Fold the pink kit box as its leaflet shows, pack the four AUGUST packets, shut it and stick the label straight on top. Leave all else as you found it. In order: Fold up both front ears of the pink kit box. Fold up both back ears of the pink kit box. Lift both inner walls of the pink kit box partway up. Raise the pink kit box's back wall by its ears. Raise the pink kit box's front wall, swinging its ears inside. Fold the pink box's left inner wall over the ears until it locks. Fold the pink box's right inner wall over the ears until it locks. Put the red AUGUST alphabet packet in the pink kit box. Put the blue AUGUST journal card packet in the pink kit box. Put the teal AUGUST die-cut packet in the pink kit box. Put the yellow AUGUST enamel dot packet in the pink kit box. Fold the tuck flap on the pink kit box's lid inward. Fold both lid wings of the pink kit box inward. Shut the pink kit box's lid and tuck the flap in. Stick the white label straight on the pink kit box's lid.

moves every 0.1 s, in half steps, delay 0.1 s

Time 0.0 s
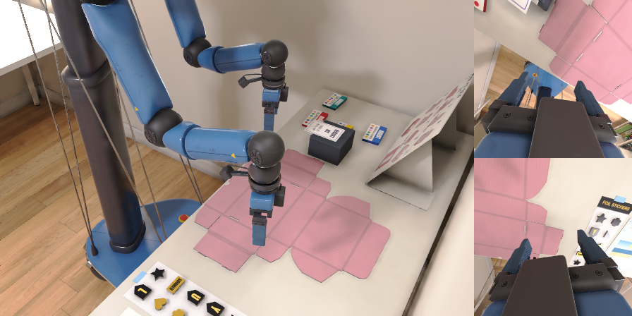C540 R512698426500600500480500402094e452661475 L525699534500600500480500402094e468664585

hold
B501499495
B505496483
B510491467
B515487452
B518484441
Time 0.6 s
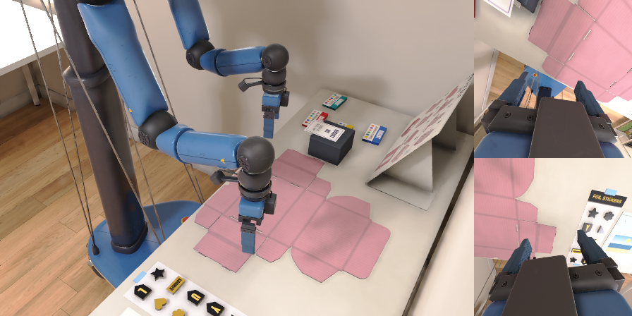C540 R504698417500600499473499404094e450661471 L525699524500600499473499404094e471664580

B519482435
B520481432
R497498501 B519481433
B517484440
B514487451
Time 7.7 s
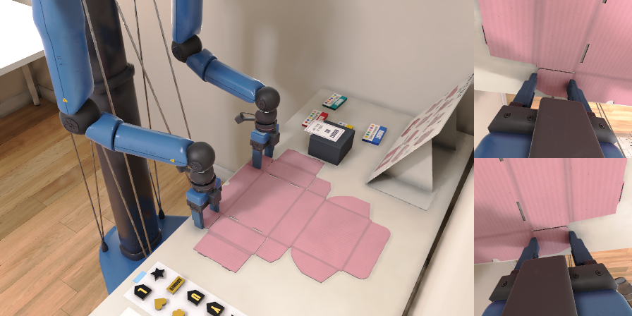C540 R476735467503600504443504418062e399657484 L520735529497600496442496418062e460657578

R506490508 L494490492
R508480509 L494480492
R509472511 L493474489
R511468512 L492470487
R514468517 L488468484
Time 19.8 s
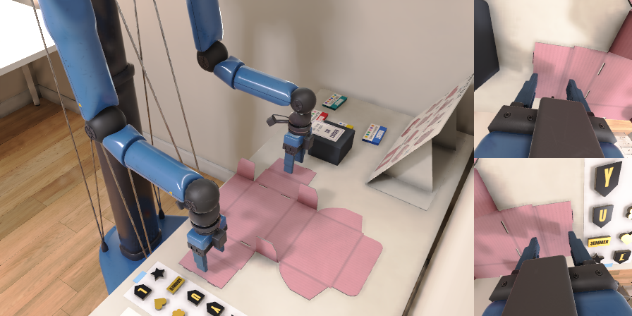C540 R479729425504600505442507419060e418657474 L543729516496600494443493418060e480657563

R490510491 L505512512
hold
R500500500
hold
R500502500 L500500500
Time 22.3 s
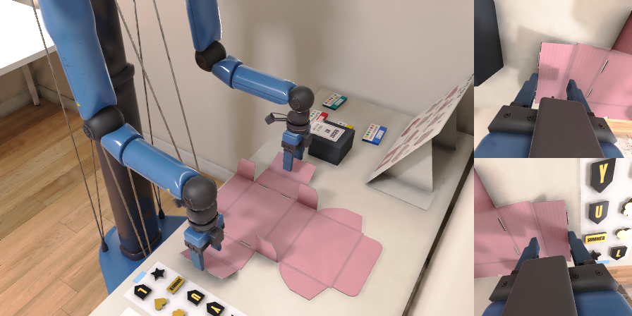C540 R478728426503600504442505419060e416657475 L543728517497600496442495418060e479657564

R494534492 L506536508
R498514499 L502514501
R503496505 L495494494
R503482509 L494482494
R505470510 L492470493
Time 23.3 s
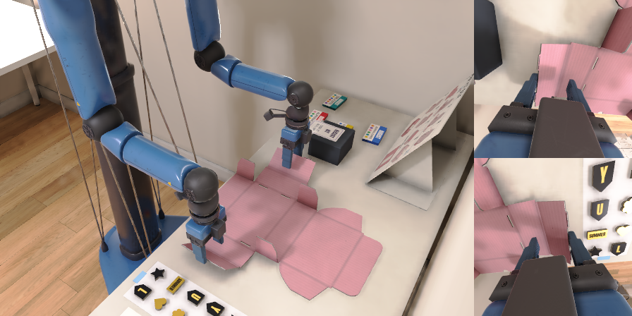C540 R481721429505600503442505419060e416657476 L541721513498600494442494419060e478657564

R536434553493500487500 L462434448491500489500
R540440561493500487500 L457440443492500491500
R543456564 L456456438495500496500
R544472562 L457472436
R540486554 L463486444
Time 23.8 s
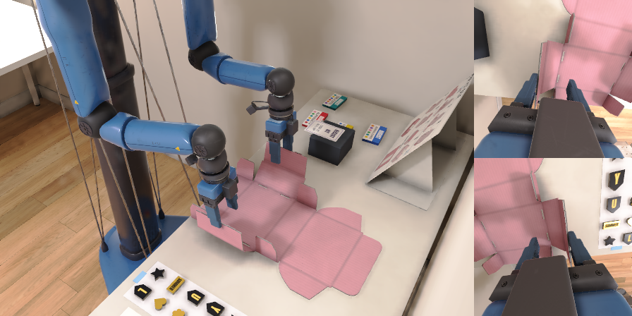C540 R491706444513599497443505418060e412658480 L530705499507599488442495419060e474658566

R528496538 L474496463
R494506492 L506506508
R462516446 L538516554
R449530429504500501500 L551530572499500502500
R449542429505500506500 L549542572503500505500
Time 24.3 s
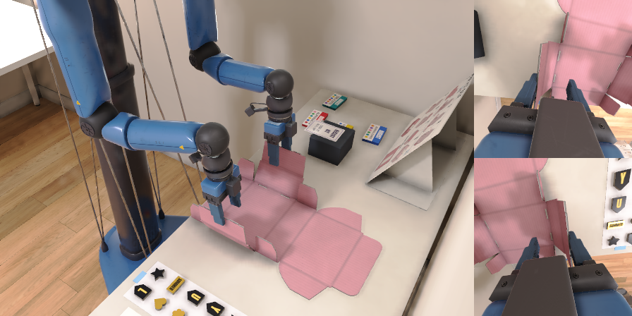C540 R490707442513599498443506418060e412658480 L531707500506599488442494419060e474658565

R455548436504500508500 L545548564506500508500
R463540444504500508500 L540542554506500506500
R475508461501500503500 L528508538502500501500
R488472479495500496500 L513472519497500495500
R509440499494500494500 L505440491496500492500
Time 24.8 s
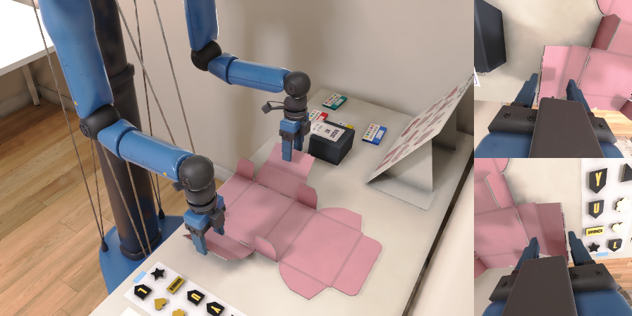C540 R481714428509600502442507419060e413658478 L541714514502600491442493419060e475658566

R529428509494500494480 L503426470496500492480
R541452504496500499500 L508450461499500496500
R545486497501500504500 L517488459506500502500
R566502489503500509500 L533504441508500507500
R583508488504500514500 L540506425512500508500
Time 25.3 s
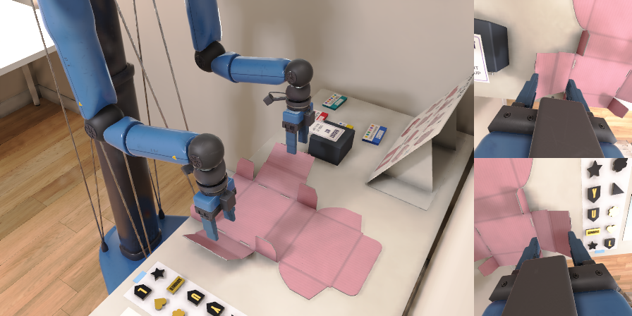C540 R489703429510599498443505418052e417657475 L544703505505599491442496419050e479657563

R590514493505500518500 L538514418514500509500
R588522500505500516500 L530522417513500510500
R576536511506500514500 L515536425513500512500
R560546523508500513500 L499546435510500514500
R543542524507500511500 L492544453507500511500
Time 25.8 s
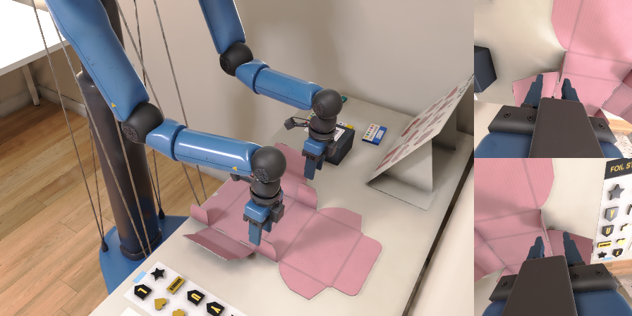C540 R512710429494600504442500418040e442649464 L551710483494600504442500419040e498648541

R526532518504500508500 L492532470505500506500
R511518512 L493518487501500503500
hold
hold
hold
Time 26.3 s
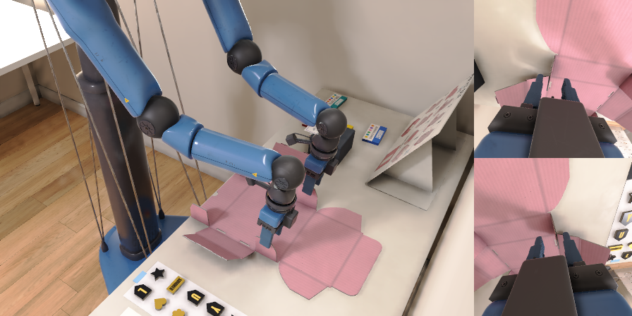C540 R518716432490599507442500418040e452644461 L550716477490599507442500419040e504643532

hold
hold
R501500498
R501500498
hold
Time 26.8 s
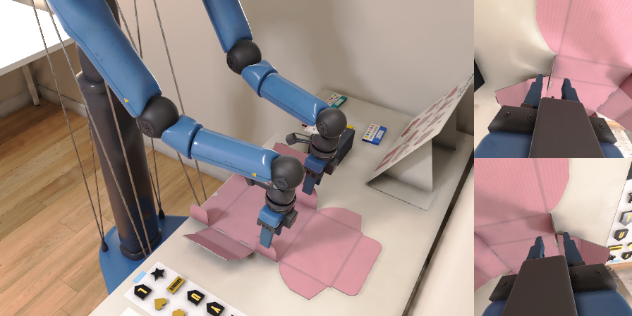C540 R518716432490599507442500418040e452644461 L550716477490599507442500419040e503643532

hold
R498508499 L498508499
R497520501 L497520501
R495532503 L497532503
R494542505 L495542503
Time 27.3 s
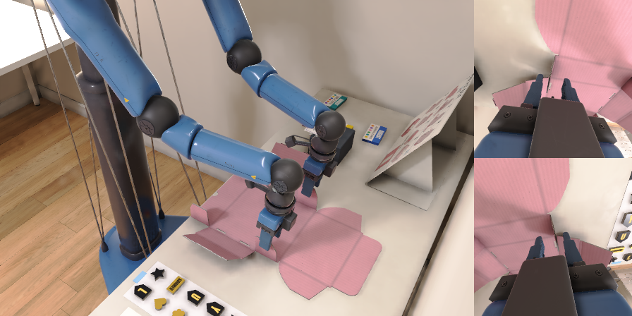C540 R517719432490599507442500418040e452643461 L549719478490599507442500419040e504643532

R494548505 L492548504
R494546505 L492546504
R495536503 L495536503
R497522501 L497522501
R497510501 L499510502
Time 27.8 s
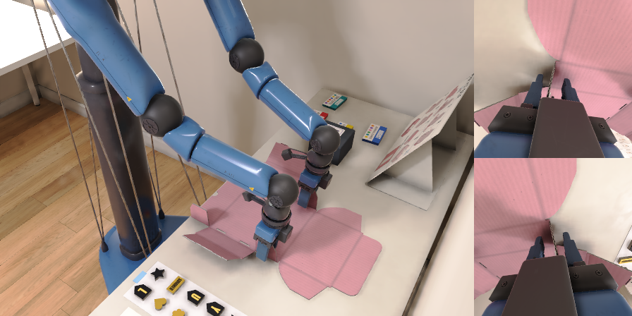C540 R516730433490599507442500418040e454642460 L548730479490599507442500419040e505641530

hold
hold
R500500500500500500460 L498500499500498500460
R500500500
L500498500
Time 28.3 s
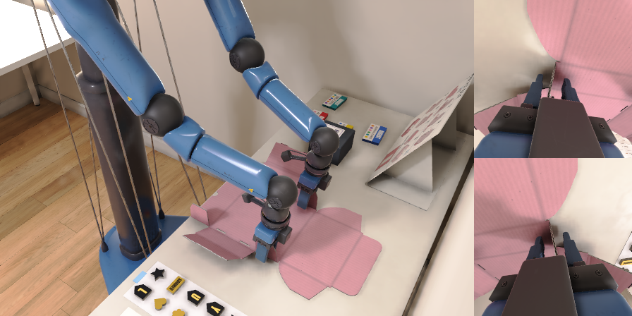C540 R516731433490599507442500418040e455642460 L548731479490599507443500418040e506640530

hold
hold
hold
hold
hold
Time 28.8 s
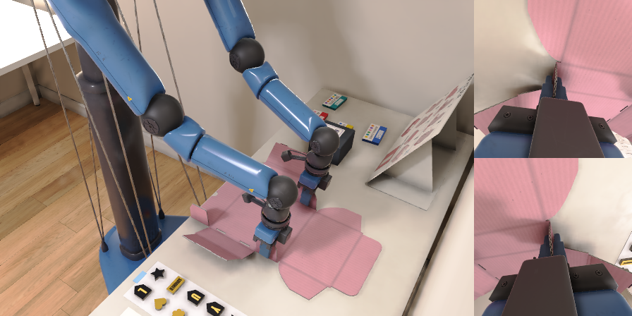C540 R516731433490599507442500418006e455642460 L548731479490599507442500418007e505641530

hold
R500498500496500492500 L500498500495500494500
R499496502492500487500 L498496499490500486500
R495494503486500479500 L495494503486500479500
R494492505483500474500 L494494505483500474500
R494492506482500471500 L492492504479500473500
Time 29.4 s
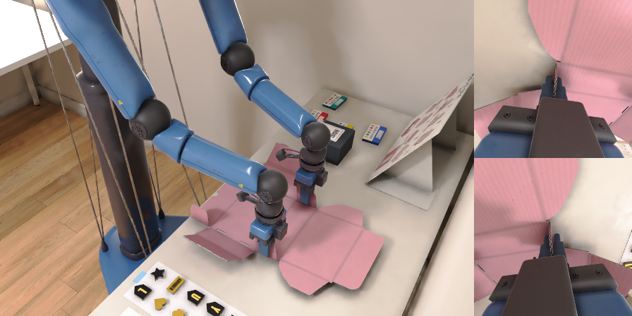C540 R515730433501600499442500418006e447647464 L548730479501600499442500418007e499646536

R494492505480500471500 L494492505478500470500
R494492505478500470500 L494494505479500468500
R494494505479500468500 L494494505479500468500
R494494505479500468500 L492494504479500468500
R492494504478500470500 L492494504478500470500
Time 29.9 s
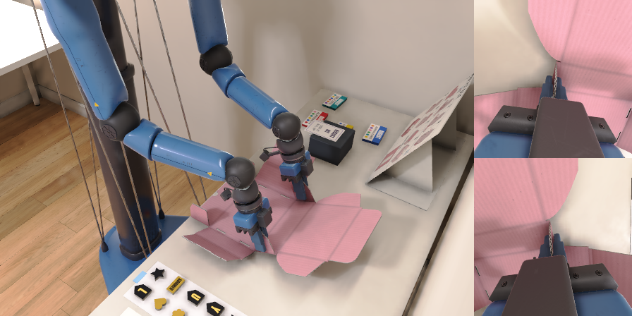C540 R514728434528594480442500418006e426656474 L546728480528594480442500418007e483655553

R492496504480500471500 L492496504480500471500
R494496505483500474516 L494496505481500473500
R497498503488500484500 L495498503488500484500
hold
hold
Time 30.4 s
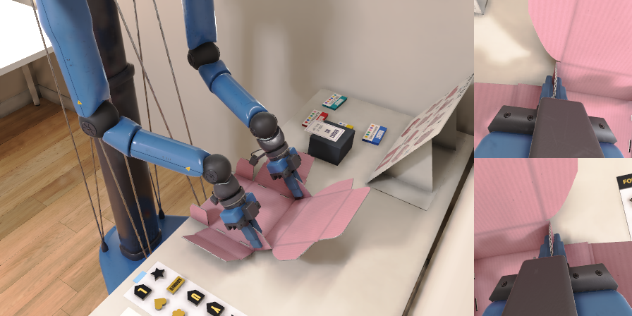C540 R512727435546582467442500418006e412658480 L544726482547582467443500418007e474658565

hold
hold
hold
hold
R500500500
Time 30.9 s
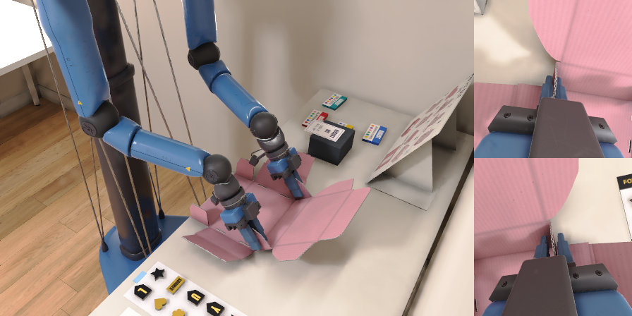C540 R512727435546582467442500418022e412658481 L544727481547582467442500418007e474658565

hold
R500500500502500501500
R497500501506500508500
R495500503511500518500
R495500503518500524500
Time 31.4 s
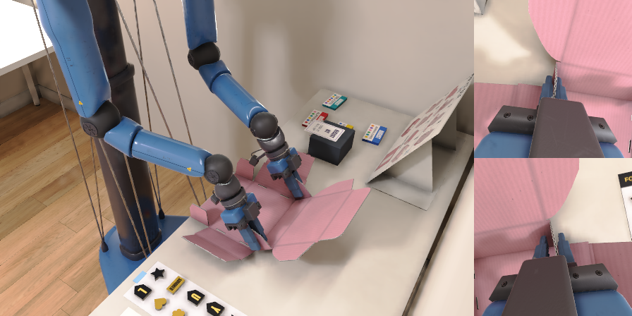C540 R512727436543585469442500418022e413658480 L544727481546582467442500418007e474658565

R495502503521500527500
R495500503520500529500
R494500505520500529500
R494498506520500529500
R492498506520500529500
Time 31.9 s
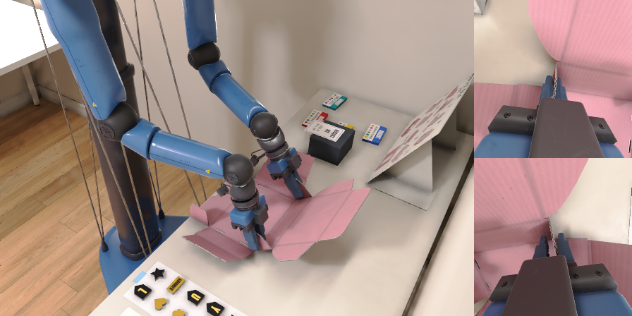C540 R510727437519597487442500418022e425656475 L544727481546582467442500418007e474658565

R492498504520500529500
R494496505520500529500
R494496505517500526500
R495496503514500521500
R496498501508500513500
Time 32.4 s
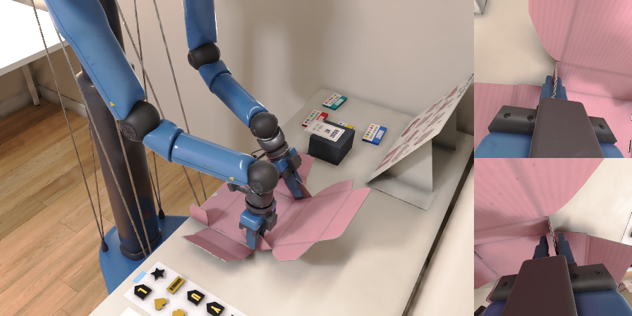C540 R508727438493600505442500418022e440651468 L544727481546582467442500418007e474658565

hold
hold
R500498500501500498478
hold
hold
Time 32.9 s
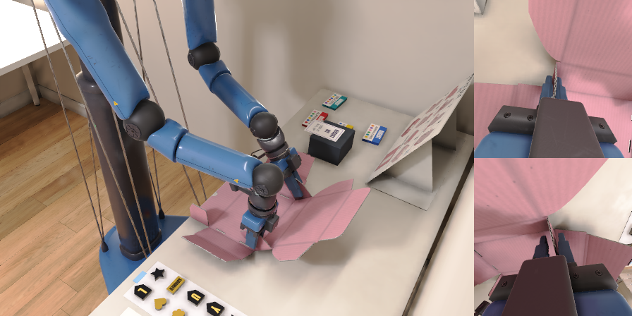C540 R508726438490599508442500418022e443649466 L544727481546582467442500418007e474658565

hold
hold
hold
L502500501499500497520
hold
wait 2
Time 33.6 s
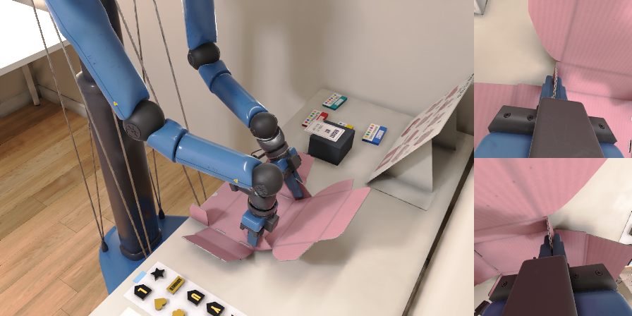C540 R508726438490599507442500418006e443649466 L544727481547582467442500418007e474658565

R502500501498500499500
hold
hold
hold
R497502501494500492500 L490484505
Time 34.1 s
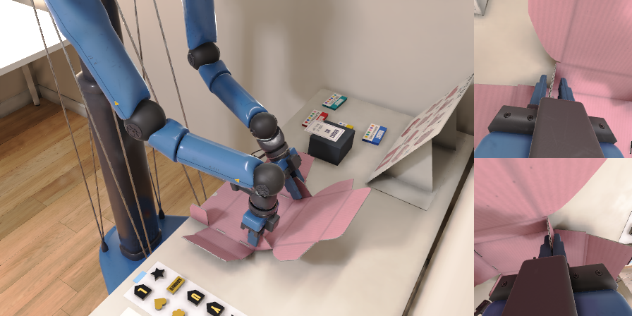C540 R508726438489599507442500418006e444649466 L544727481547582467442500418027e474658565

R495502503490500484500 L482468511502504501530
R492504504486500479500 L473456519509514505500
R492504506482500476500 L468452523517524507500
R492506506480500471500 L468458521527540508500
R492506506479500468500 L473468519536554511500
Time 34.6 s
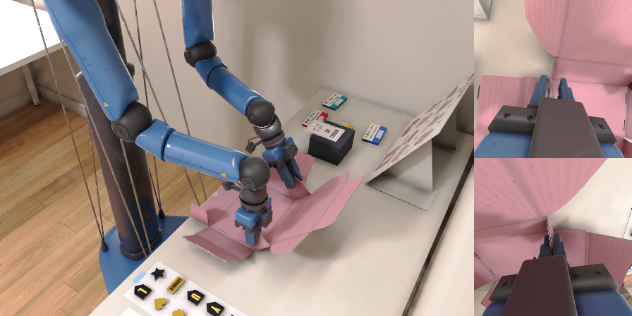C540 R507726439503600498442500418006e433654471 L539718485542585468435503424027e470658570

R490508505479500468500 L480472517541562515500
R492508504478500470500 L480474517541564515500
R492508504478500470500 L481480515539566516500
R492510506478500470500 L483488516534570517500
R492510504480500471500 L485496514528572519500
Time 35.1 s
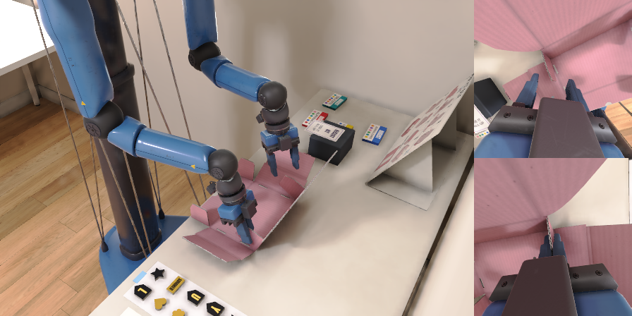C540 R505728440531592478442500419006e413658480 L532710490516597484404512475057e475657563

R494510505481500473500 L484502512522572524500
R497508503488500484500 L486506510518570524500
L488508511516566522500
R500502500500498500500 L491512508513554519500
L494518505510538514500
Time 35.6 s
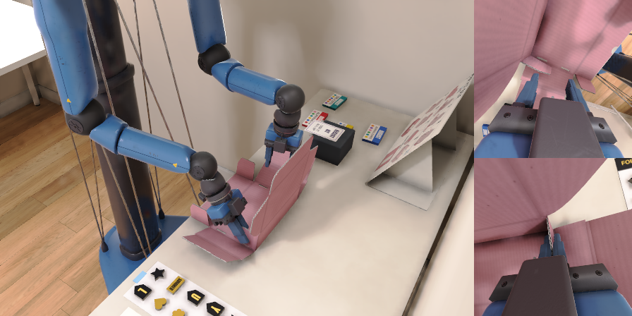C540 R504729441547581466442500419006e403658483 L528711494492600503409492541057e483656554

L497524503508522509500
L497526501505508506500
L499520502
L502512501
L500512500
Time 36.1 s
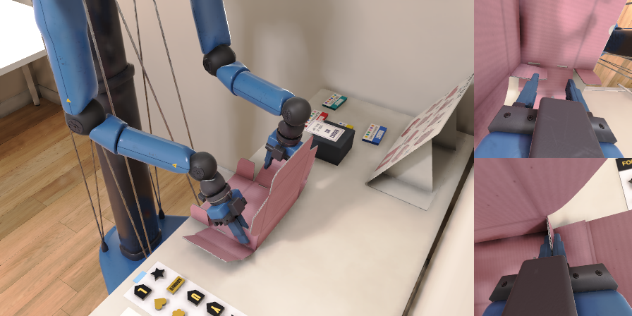C540 R504729441548581466443500418006e403658484 L527716495485598511420482557056e486654550

L502512501501500503500
hold
hold
R503502499502500501518 L500510500
hold
